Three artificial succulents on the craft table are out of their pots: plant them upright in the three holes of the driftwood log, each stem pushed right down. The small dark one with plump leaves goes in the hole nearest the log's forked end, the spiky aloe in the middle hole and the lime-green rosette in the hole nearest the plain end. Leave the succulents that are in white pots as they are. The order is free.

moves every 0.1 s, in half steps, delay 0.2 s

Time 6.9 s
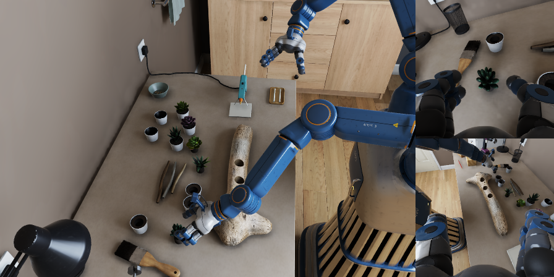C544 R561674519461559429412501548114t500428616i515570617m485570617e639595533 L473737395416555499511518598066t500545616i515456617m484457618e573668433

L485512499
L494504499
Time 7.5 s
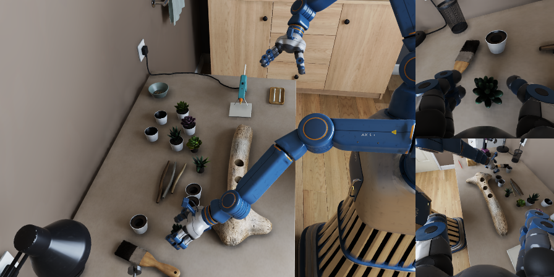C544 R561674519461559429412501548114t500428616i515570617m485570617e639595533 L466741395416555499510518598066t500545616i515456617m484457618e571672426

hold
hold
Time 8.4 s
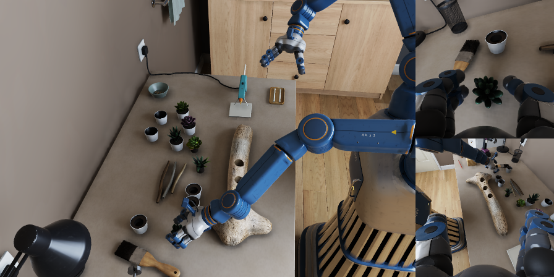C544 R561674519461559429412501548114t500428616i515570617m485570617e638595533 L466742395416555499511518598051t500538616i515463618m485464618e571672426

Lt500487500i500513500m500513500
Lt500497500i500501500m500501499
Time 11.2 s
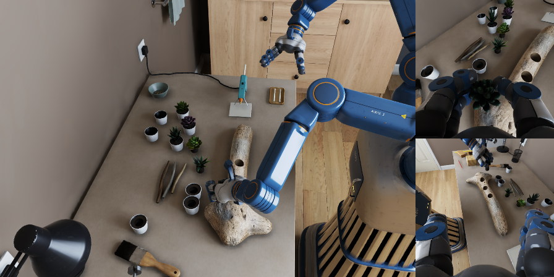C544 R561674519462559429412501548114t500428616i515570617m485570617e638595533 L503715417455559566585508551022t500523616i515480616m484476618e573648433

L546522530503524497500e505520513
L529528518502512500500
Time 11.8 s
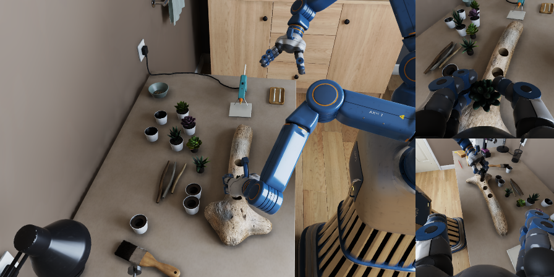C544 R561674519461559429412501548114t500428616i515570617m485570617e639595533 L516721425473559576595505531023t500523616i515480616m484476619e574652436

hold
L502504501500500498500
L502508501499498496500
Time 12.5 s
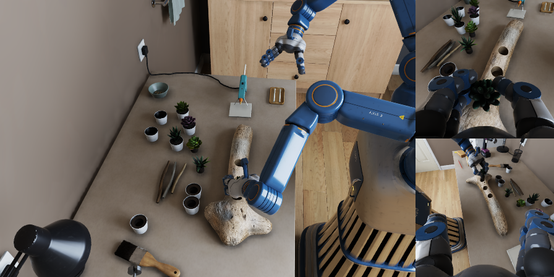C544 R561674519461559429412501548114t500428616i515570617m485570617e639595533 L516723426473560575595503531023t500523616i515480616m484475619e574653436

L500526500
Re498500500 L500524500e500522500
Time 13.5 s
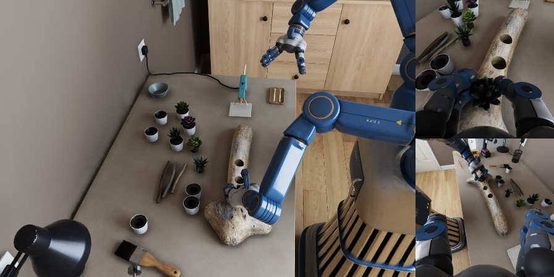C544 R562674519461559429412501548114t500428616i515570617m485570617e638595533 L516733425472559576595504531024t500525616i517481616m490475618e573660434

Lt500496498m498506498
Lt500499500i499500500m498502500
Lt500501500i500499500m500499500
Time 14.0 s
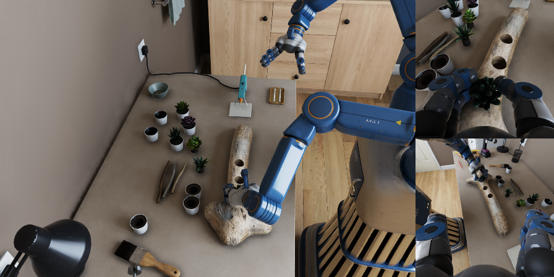C544 R561674519461559429412501548114t500428616i515570617m485570617e638595533 L516734425472559575595504532025t500526617i517481616m491475618e573660434

Lt500501499i500496500m498497500
L500502500t500505499i499492501m497494500
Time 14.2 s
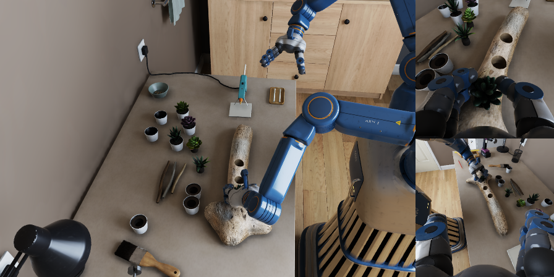C544 R561674519461559429412501548114t500428616i515570617m485570617e638595533 L516734425472560575595504531027t500527617i517481616m492474618e573660434

Lt500511499i499487501m495488500
L500500500t500514499i498484501m494484499
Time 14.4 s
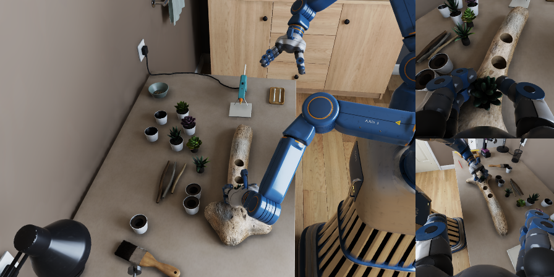C544 R561674519461559429412501548114t500428616i515570617m485570617e638595533 L516734425473560575595504531029t500528616i517479615m493473617e573660434

Lt500510500i499487501m494485499
Lt500505500m494488499
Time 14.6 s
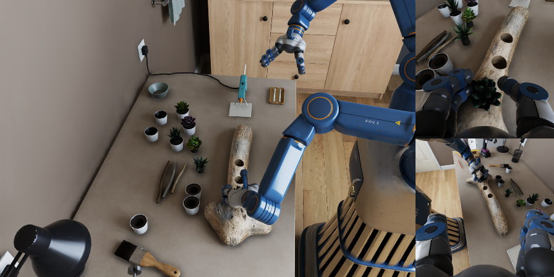C544 R561674519461559429412501548114t500428616i515570617m485570617e638595533 L516735426473560575595504531041t500533616i517472616m491468617e573660434

R497504497500502500500t500501500i500497500m500497500 L501496498m494491499
R476520479500508502500t500508500i500492500m500492500 L504480491m493495500
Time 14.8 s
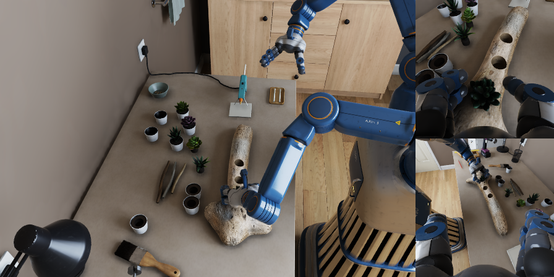C544 R561674519461559429412501548114t500428616i515570617m485570617e638595533 L516734426473560575595504531055t500540616i516465617m489460617e573660434

R454540462501516504500t500512500i500488500m500488500 L506458484m493497500e499474504
R440552451503522503500t500511499i500489499m500489499 L511436477500500500500m496502501e500462502
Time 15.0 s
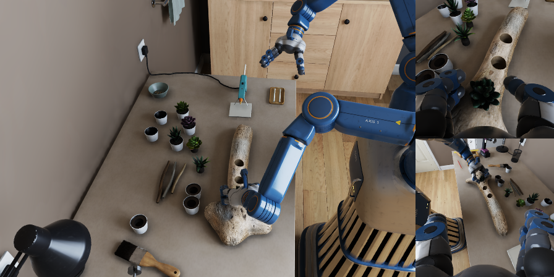C544 R560675518460559429413501550114t500429616i515569618m485569618e638595533 L516734425473560575595504531059t500540616i516462617m487456616e573660434

R437558446503524503500t500510499i500490499m500490499 L519426467m501506501e497432486
R435558444503526503500t500511499i500489499m500489499 L530424455m503507501e494406467
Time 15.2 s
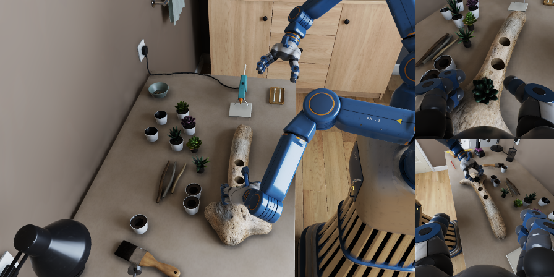C544 R554680513455558432417499555102t500437617i515561618m485561618e636597534 L517728423473560575595504531060t500540616i516462617m482454616e573657434

R433560445503526503500t500503500i500498500m500498500 L543430448e497400453
R433558445503526505500t500511501i500491501m500491501 L553440440e501404446
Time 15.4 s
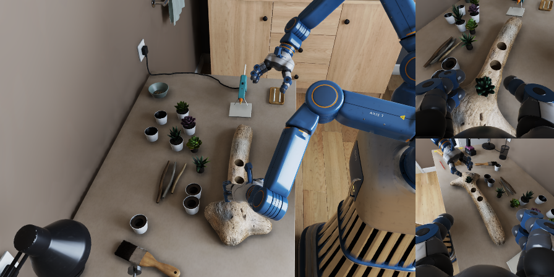C544 R547687507448558437422498563091t500442616i515556617m485556617e631599535 L519720419473560575595504532058t500540616i516462617m482457617e573650433

R436556448501526506500t500504500i500496500m500496500 L559454440e503422444
R453544460501520504500t500506500i500495500m500495500 L548470453e504446456
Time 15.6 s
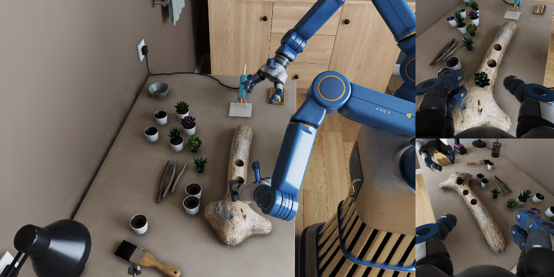C544 R539693501442558443428496570084t500446616i515553617m485553617e626605536 L524712413472560575595504532057t500540616i516462617m484460617e572639428

R467530475502514501500t500515498i500488499m500488499e485562532 L532482470e503470470
R474524480500510502500t500503500i500497500m500497500e477534506 L523486478
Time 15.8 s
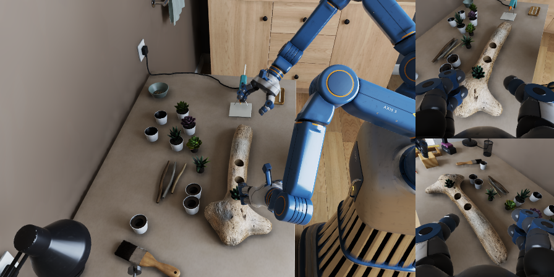C544 R532699495436557449435495576076t500450616i515549618m485549618e621613539 L530708406472560575595504532056t500540616i516462617m485461617e573630422

R476522477500510502500t500498500i500501500m500501500e460504471 L521486478
R469524475502512501500 L521486478e504476476
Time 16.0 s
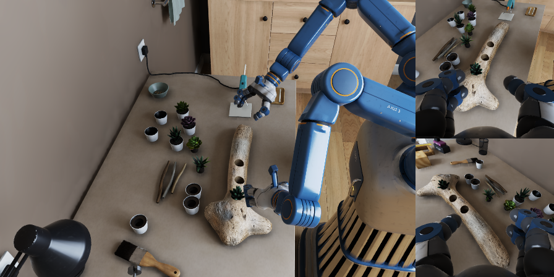C544 R529703493434557452438494579066t500456616i515545617m485545617e619620543 L533706403473560575595504532056t500540616i516462617m485461617e573626419

R456538463502516501500 L525486475e506468468
R441550453501522504500 L524484473e506476474
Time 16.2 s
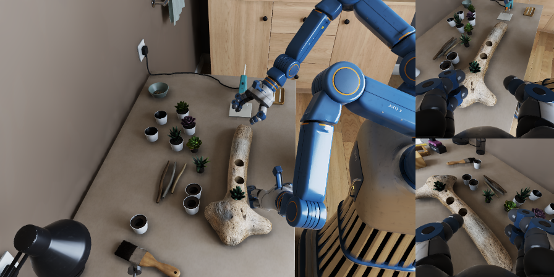C544 R526705490432557455441494581068t500454616i515545617m485545617e615621540 L536704401473560575595504531056t500540616i516462617m485461617e573625417

R434556448503526505500 L514490482
R436556450503526505500 L505496495
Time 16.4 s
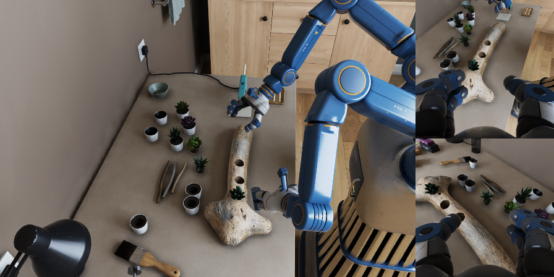C544 R520710486428557459447493584073t500452616i515547617m485547617e607620532 L539703398473560575595504531056t500540616i516462617m485461617e574621414

R448544457503522503500
R461534468502516501500e459524419
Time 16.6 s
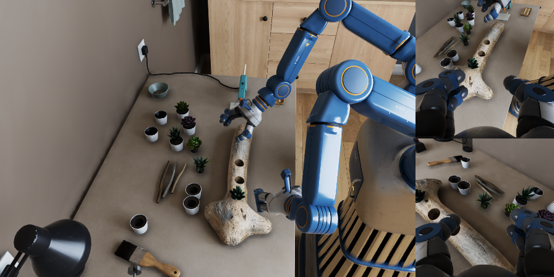C544 R513717480424556467455491589073t500451616i515547617m485547617e597622520 L540702397473560575595504531056t500540616i516462617m485461617e574620412

R477518481500510502500e476514446
R492506492
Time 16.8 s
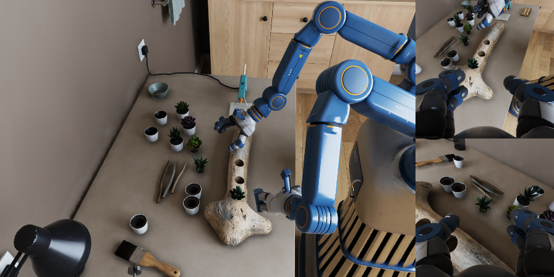C544 R507721476421555473462490592074t500451616i515547617m485547617e590626510 L540702397473560575595504531056t500540616i516462617m485461617e574620412

hold
hold
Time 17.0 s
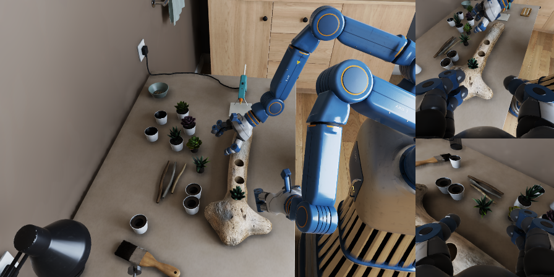C544 R505723474420555475464490593074t500451616i515547617m485547617e587628504 L540702397473560575595504531056t500540616i516462617m485461617e574620412

R500500500
hold
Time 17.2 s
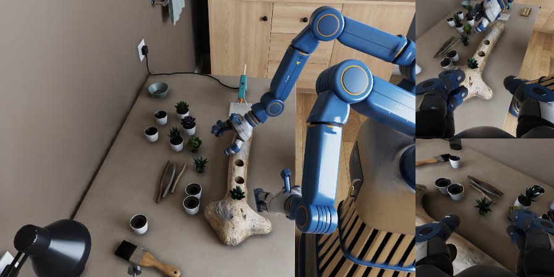C544 R505723474420555475464490593074t500451616i515547617m485547617e587628503 L540702397473560575595504531056t500540616i516462617m485461617e574620412

hold
hold
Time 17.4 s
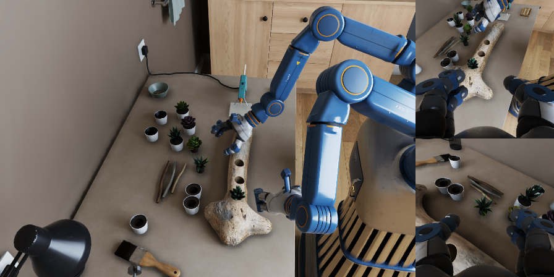C544 R505723474420555475464490593074t500451616i515547617m485547617e587628503 L540702397473560575595504531056t500540616i516462617m485461617e574620412

R482516492
R459534485
R448546482500498500500
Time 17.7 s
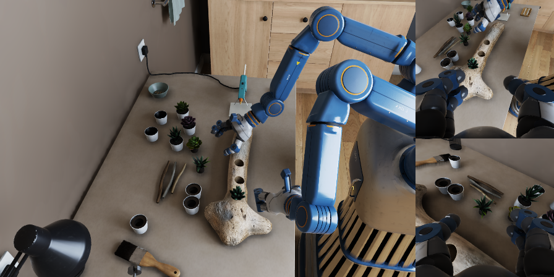C544 R505723474420555475464490593074t500451616i515547617m485547617e587628503 L540702397473560575595504531056t500540616i516462617m485461617e574620412

R444550481
R444548481500498500500
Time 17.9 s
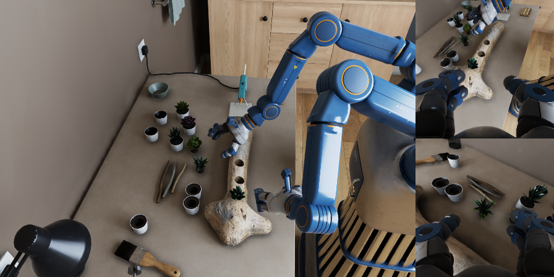C544 R501727472420555475464490593074t500451616i515547617m485547617e585633501 L540702397473560575595504531056t500540616i516462617m485461617e574620412

R448544480
R457536486
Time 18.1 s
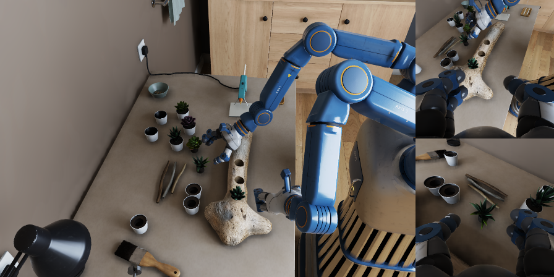C544 R494733471420555475463490593074t500451616i515547617m485547617e582642499 L540702397473560575595504531056t500540616i516462617m485461617e574620412

R468528489
R482516494
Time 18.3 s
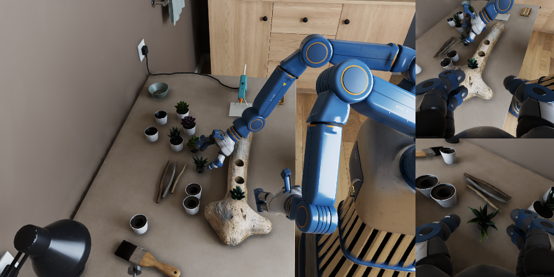C544 R488738468421555474463490592074t500451616i515547617m485547617e581650497 L540702397473560575595504531056t500540616i516462617m485461617e574620412

R493506498
hold
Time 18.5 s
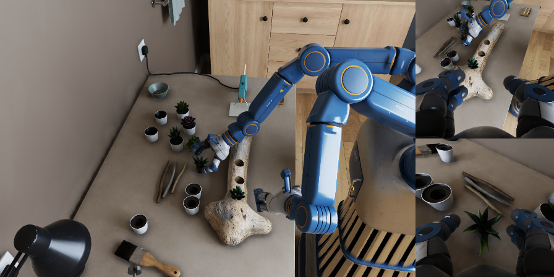C544 R484741467421555474463490592074t500451616i515547617m485547617e580657496 L540702397473560575595504531056t500540616i516462617m485461617e574620412

R500500500 L502500500
hold
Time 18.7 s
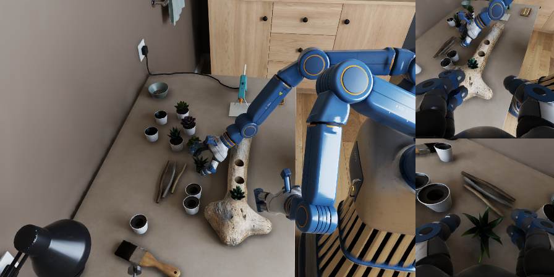C544 R483742467421555474463490592074t500451616i515547617m485547617e580658495 L540702397473560575595504531056t500540616i516462617m485461617e574620412

hold
hold
Rt500505500i500494500m500494500
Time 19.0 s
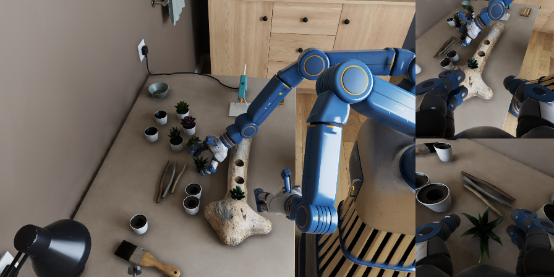C544 R483742467421555474463490592074t500451616i515547617m485547617e580659495 L540702397473560575595504531056t500540616i516462617m485461617e574620412

Rt500511500i500489500m500489500
Rt500512500i500488500m500488500
Rt500512500i500488500m500488500
Rt500512500i500488500m500488500
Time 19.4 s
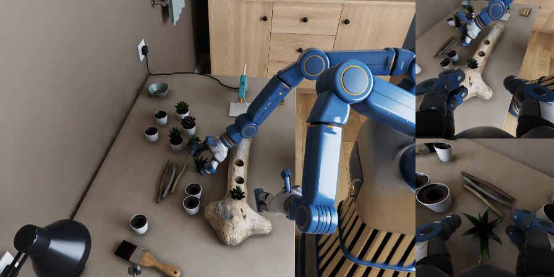C544 R483742467421555474463490592067t500454616i515544617m485544617e580659495 L540702397473560575595504531056t500540616i516462617m485461617e574620412

Rt500513500i500488500m500488500
Rt500513500i500488500m500488500
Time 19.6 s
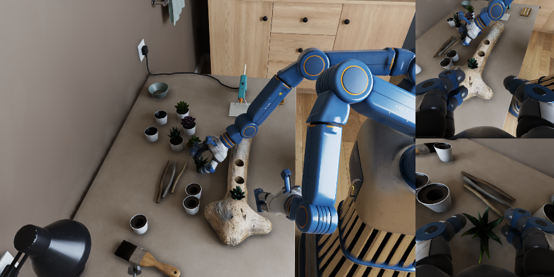C544 R483742467421555474463490592053t500462616i515537618m485537618e580659495 L540702397473560575595504531056t500540616i516462617m485461617e574620412

Rt500505500i500487500m500487500
Rt500502498i499496498m500499499
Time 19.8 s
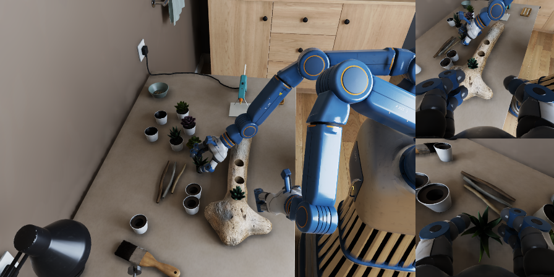C544 R483742467421555474463490592041t500468616i515532618m485531618e580659495 L540702397473560575595504531056t500540616i516462617m485461617e574620412

Rt500503498i499497498m500498498
Rt500504497i499501498
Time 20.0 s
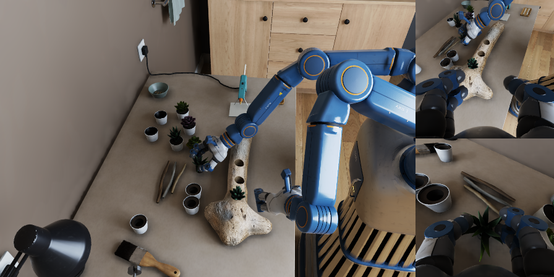C544 R483742467421555474463490592034t500471617i516529619m485527619e580659495 L540702397473560575595504531056t500540616i516462617m485461617e574620412

Rt500507498i500498499m500495498
hold
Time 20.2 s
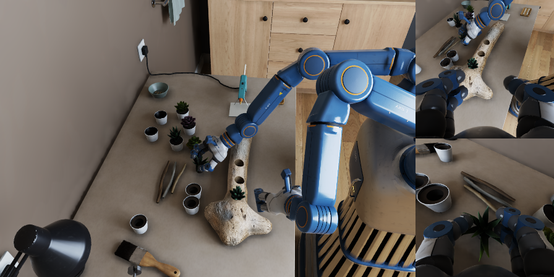C544 R483742467421555474463490592033t500471616i516526618m485527618e580659495 L540702397473560575595504531056t500540616i516462617m485461617e574620412

Rt500504500i500499500m500495499
Rm500496499
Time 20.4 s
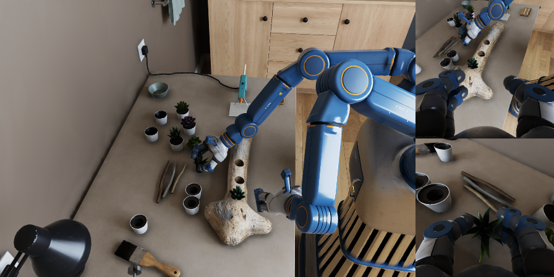C544 R483742467421555474463490592031t500473615i515526617m485527617e580659495 L540702397473560575595504531056t500540616i516462617m485461617e574620412

R501490498
R503474497m500495499
R503456497500496502500t500503499m500495498
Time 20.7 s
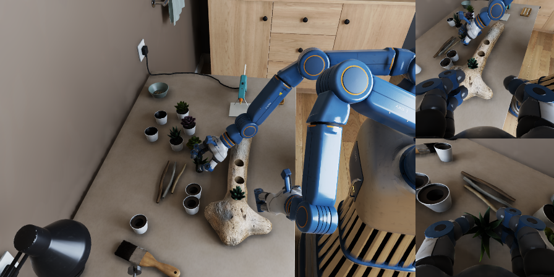C544 R483742467421555474463490592031t500473616i515526617m485528618e580659495 L540702397473560575595504531056t500540616i516462617m485461617e574620412

R507440496500492500500
R513428493500486498500i501499500
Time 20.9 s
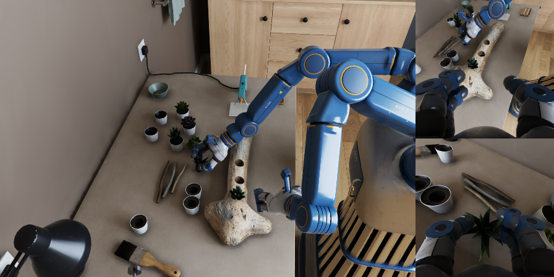C544 R484740467421555474463490592031t500473616i515526617m485528618e580656495 L540702397473560575595504531056t500540616i516462617m485461617e574620412

R518420489500482498500
R532430480500482498500t500504498m501494498
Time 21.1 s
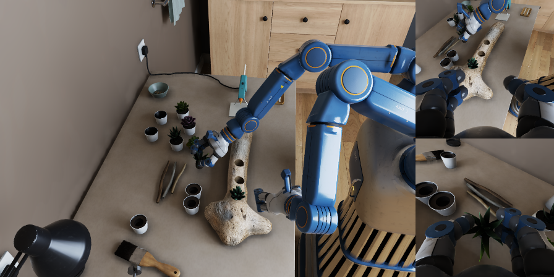C544 R484734466421555472460490591031t500473616i515526617m484527618e581650497 L540702397473560575595504531056t500540616i516462617m485461617e574620412

R551448465500480498500i500498499
R565470455500480498500
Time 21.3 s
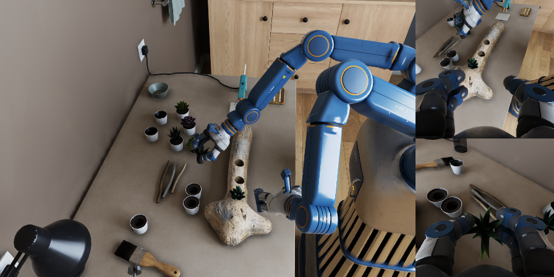C544 R486725465424555467454490588031t500473616i516526618m484527618e583644502 L540702397473560575595504531056t500540616i516462617m485461617e574620412

R572488451500480498500e514466515
R574500451498480499500i500499500e512476514
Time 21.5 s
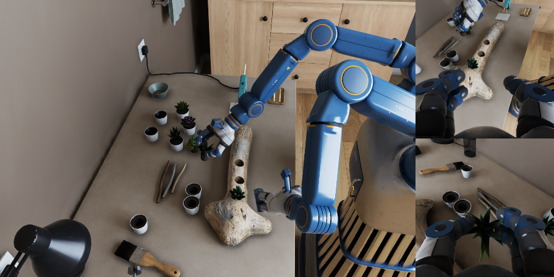C544 R492719462427556461448491585030t500474616i516526618m484527618e585637504 L540702397473560575595504531056t500540616i516462617m485461617e574620412

R575502453498480499500e508480506
R572504451500480498500e506482501
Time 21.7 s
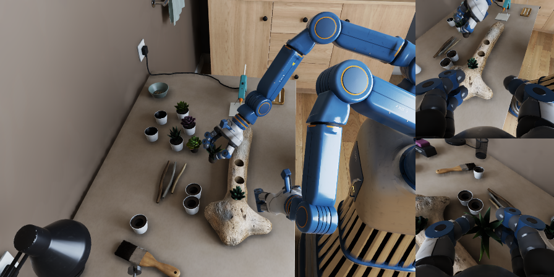C544 R499718456430556456442491581030t500474616i516525617m484527618e586633505 L540702397473560575595504531056t500540616i516462617m485461617e574620412

R566510457500482498500
R552518467500486498500t500503499m501495498
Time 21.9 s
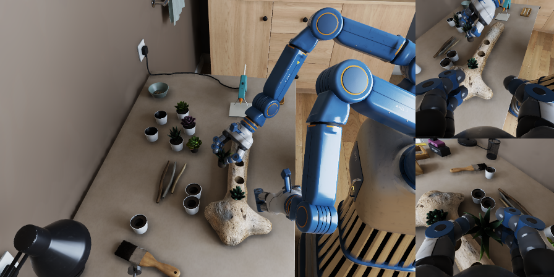C544 R508718451434556450436492576030t500474616i516525617m484527618e587630506 L540702397473560575595504531056t500540616i516462617m485461617e574620412

R530524480500492500500t500502500i499500500m501496499
R516524490500496500500
